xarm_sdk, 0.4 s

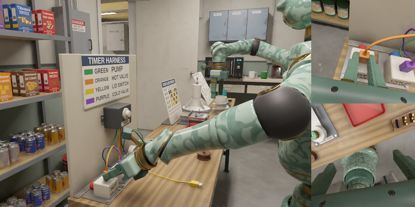R 452 -142 1009, 0 0 -100, 0 -100 0, 110. L 567 523 852, 83 16 -53, 18 -98 -2, 17. Camera 127 991 1192, 51 -84 -20, -86 -52 0
right.set_servo_cartesian([452.3, -142.5, 1008.8, -180.0, 0.0, 0.0])
right.set_gripper_position(850)
left.set_servo_cartesian([567.2, 522.5, 852.4, -177.8, -58.1, 8.6])
left.set_gripper_position(130)

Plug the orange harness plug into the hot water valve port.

right.set_servo_cartesian([453.4, -141.5, 1008.4, -180.0, 0.1, 0.1])
left.set_servo_cartesian([566.6, 522.7, 839.0, -177.8, -56.7, 8.5])
left.set_gripper_position(0)
